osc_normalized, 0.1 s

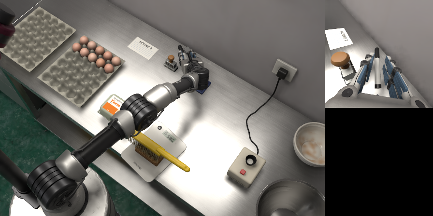R 831 49 35, 57 62 -54, 74 -68 0, 33. Camera -43 -483 1391, 38 29 -87, 60 -80 0

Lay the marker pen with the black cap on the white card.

[0.000, 0.000, 0.000, 0.000, 0.000, 0.000, 1.00]
